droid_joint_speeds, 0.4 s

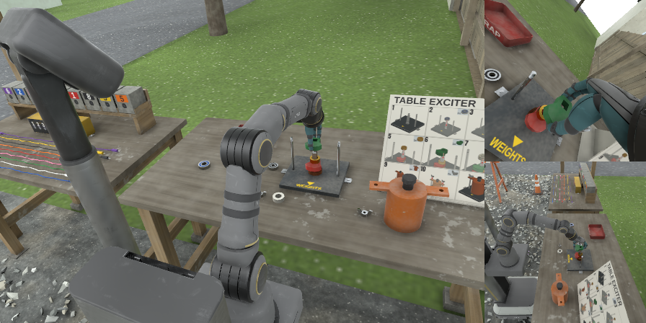R joints -3 18 -10 84 9 41 -10, 590 -24 966, 0 0 -100, 100 -1 0, 49, tips 12 8 105, 20 69 105, 6 70 105. Torso joints 428. Base. Camera -332 -270 1532, 73 41 -54, 41 -90 -13

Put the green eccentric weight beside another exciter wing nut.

[0.27, -0.39, -0.01, 0.64, 0.25, -0.21, -0.50, 0.57, 0.000, 0.000, 0.000, 0.000, 0.000, 0.000, 0.000, 0.000, 0.000, 0.000, 0.000, 0.000, 0.000]
